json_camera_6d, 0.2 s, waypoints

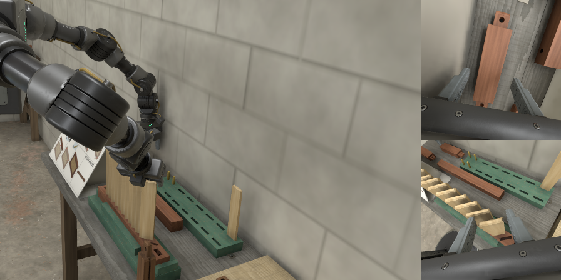R -167 111 1147, 9 42 90, 97 16 -17, 52. L -267 35 1815, -1 98 21, -84 11 -54, 72. Base. Camera 790, 10 -93 -35
{"right": {"position": [-0.167, 0.111, 1.147], "rotation": [0.218, -0.891, 0.398, 0.972, 0.162, -0.170], "gripper": 0.052}, "left": {"position": [-0.267, 0.035, 1.815], "rotation": [0.548, 0.183, -0.816, -0.837, 0.109, -0.537], "gripper": 0.072}, "base": [0.000, 0.000, 0.000]}

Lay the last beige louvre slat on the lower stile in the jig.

{"right": {"position": [-0.139, 0.087, 1.149], "rotation": [0.271, -0.881, 0.387, 0.952, 0.187, -0.241], "gripper": 0.056}, "left": {"position": [-0.268, 0.036, 1.816], "rotation": [0.548, 0.183, -0.816, -0.837, 0.109, -0.537], "gripper": 0.072}, "base": [0.000, 0.000, 0.000]}
